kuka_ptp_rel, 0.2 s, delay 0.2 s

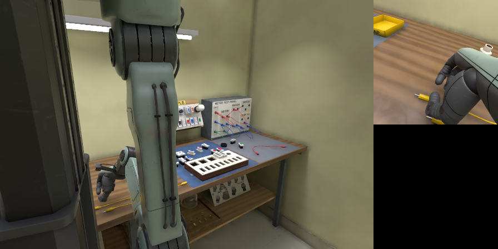R joints -95 -17 124 24 -70 0, -77 359 50, -40 -6 -92, -21 98 3, 9, tips 22 37 128, 24 76 130, 8 52 89, -13 49 80. Torso joints 672. Base. Camera 19 -433 551, 32 91 -26, 94 -33 0

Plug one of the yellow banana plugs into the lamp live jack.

PTP_REL {A1 -0.71, A2 -0.07, A3 -2.64, A4 0.19, A5 2.61, A6 -0.70}
GRIP(8.7)
